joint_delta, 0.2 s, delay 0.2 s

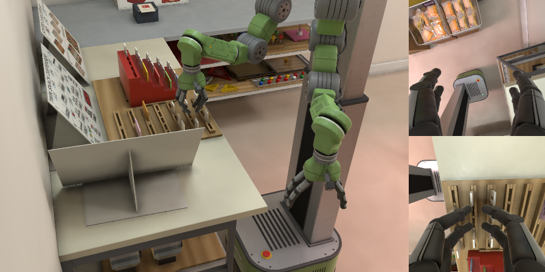R joints -23 -5 30 92 109 160 132, 430 -51 962, 0 -1 -100, 100 0 0, 16, tips 19 -16 147, 18 16 146, -18 16 147, -18 -16 146. L joints 62 -29 67 72 125 141 -136, 244 507 971, 0 0 -100, 95 -32 0, 126, tips 18 74 147, 18 -74 147, -18 -74 147, -18 74 147. Torso joints 826. Base. Camera 840 1282 1872, -26 -76 -60, -95 32 2

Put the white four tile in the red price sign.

R453556361539613375657499t500500500i500500500m500500500r500499500 L500499500500500500500500 B500500500
